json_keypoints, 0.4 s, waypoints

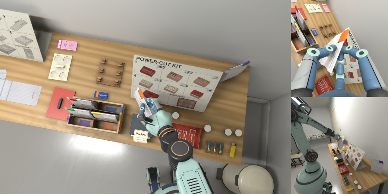R 420 121 417, 74 33 -59, 43 -90 4, 5, tips 0 -16 147, 7 5 145, -4 6 146. Base. Camera 272 140 1222, 21 -1 -98, -6 -100 0
{"arm": {"points": [331.0, 82.0, 488.3, 414.1, 132.5, 417.0, 425.0, 109.5, 417.9], "thumb": [0.0, -16.2, 146.7], "index": [7.5, 5.1, 144.6], "middle": [-4.3, 5.5, 145.8]}, "base": [0.0, 0.0, 0.000]}

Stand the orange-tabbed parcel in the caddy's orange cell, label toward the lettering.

{"arm": {"points": [346.4, 136.0, 490.1, 398.2, 212.3, 412.6, 413.8, 199.8, 413.3], "thumb": [0.0, -3.2, 140.5], "index": [-2.9, -1.4, 138.0], "middle": [7.4, -4.6, 137.0]}, "base": [0.1, 0.1, 0.000]}
